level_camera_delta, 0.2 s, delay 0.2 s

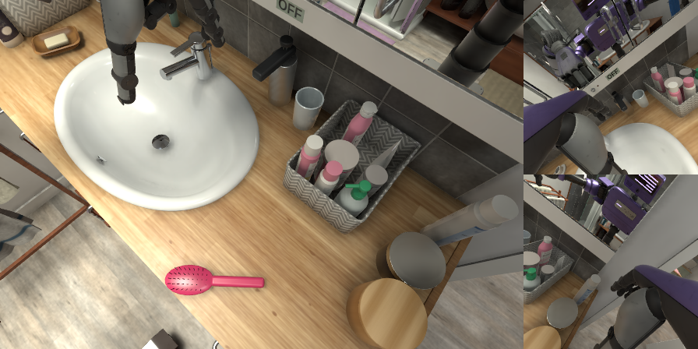R 398 388 10, 0 100 0, 66 0 75, 168, tips 26 -18 216, 37 182 218, 7 183 219, -22 184 213, -49 181 180. L -148 379 404, -1 100 0, -66 0 -75, 168, tips 26 19 216, 41 -182 218, 11 -183 219, -18 -70 128, -37 -66 133. Camera 660, 3 90 43, 100 -3 0

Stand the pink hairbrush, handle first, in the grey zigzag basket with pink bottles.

R500500500500500500500 L500501497500502500495t500491502i500512501m500509500r501500488l500498471
